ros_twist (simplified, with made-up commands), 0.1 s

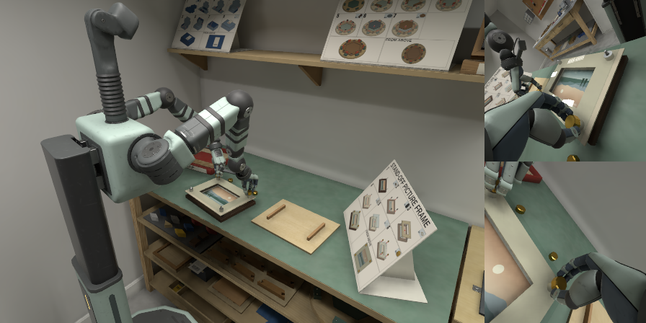R 519 -107 929, 0 1 -100, 99 14 0, 19, tips 12 23 104, 20 54 105, 5 55 105, -9 36 47. L 524 109 931, 1 0 -100, 35 94 0, 19, tips 13 -23 104, 19 -55 105, 5 -55 105, -9 -37 47. Base. Camera -276 -909 1617, 62 65 -43, 72 -69 -1

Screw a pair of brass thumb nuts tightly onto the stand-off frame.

right_twist: {linear: {x: 0.000, y: 0.000, z: 0.000}, angular: {x: -0.07, y: 0.01, z: -2.00}}
right_gripper: {position: 0.004}
right_thumb: {thumb_x: 0.000, thumb_y: 0.000, thumb_z: 0.000}
right_index: {index_x: 0.000, index_y: 0.000, index_z: 0.000}
right_middle: {middle_x: 0.000, middle_y: 0.000, middle_z: 0.000}
right_ring: {ring_x: 0.000, ring_y: 0.000, ring_z: 0.000}
left_twist: {linear: {x: 0.000, y: -0.008, z: 0.001}, angular: {x: -0.03, y: 0.07, z: -1.94}}
left_gripper: {position: 0.004}
left_thumb: {thumb_x: 0.000, thumb_y: 0.000, thumb_z: 0.000}
left_index: {index_x: 0.000, index_y: 0.000, index_z: 0.000}
left_middle: {middle_x: 0.000, middle_y: 0.000, middle_z: 0.000}
left_ring: {ring_x: 0.000, ring_y: 0.000, ring_z: 0.000}
cmd_vel: {linear: {x: 0.000, y: 0.000}, angular: {z: 0.00}}
